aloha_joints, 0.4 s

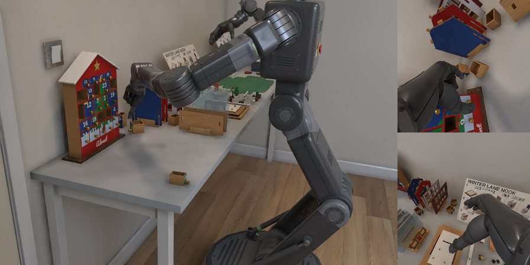R joints 3 61 34 99 90 -89 11, 383 -461 337, 0 50 -87, 100 0 0, 96, tips 15 -12 123, 21 106 124, 4 106 125, -13 107 122, -28 104 102. L joints 54 33 -66 83 59 -46 -31, 571 109 113, 35 13 -93, -37 93 -1, 45, tips 15 -6 124, 15 -87 125, 6 -44 74, -10 -40 66, -21 -39 59. Torso joints 375. Base. Camera -179 1388 587, 32 -88 -35, -94 -35 3
[0.943, 0.569, -1.147, 1.443, 1.021, -0.804, -0.550, 0.46, 0.015, -0.006, 0.124, 0.015, -0.087, 0.125, 0.006, -0.044, 0.074, -0.010, -0.040, 0.066, -0.021, -0.039, 0.059, 0.052, 1.060, 0.587, 1.733, 1.566, -1.557, 0.189, 1.00, 0.015, -0.012, 0.123, 0.021, 0.106, 0.124, 0.004, 0.106, 0.125, -0.013, 0.107, 0.122, -0.028, 0.104, 0.102, 0.375, 0.000, 0.000, 0.000]

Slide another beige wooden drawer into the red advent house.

[0.982, 0.241, -1.068, 0.961, 1.078, -0.859, -0.299, 0.46, 0.015, -0.006, 0.124, 0.015, -0.087, 0.125, 0.006, -0.044, 0.073, -0.010, -0.040, 0.066, -0.021, -0.039, 0.059, 0.051, 1.060, 0.588, 1.740, 1.566, -1.558, 0.194, 1.00, 0.015, -0.012, 0.123, 0.021, 0.106, 0.124, 0.004, 0.106, 0.125, -0.013, 0.107, 0.122, -0.028, 0.104, 0.102, 0.375, 0.000, 0.000, 0.000]
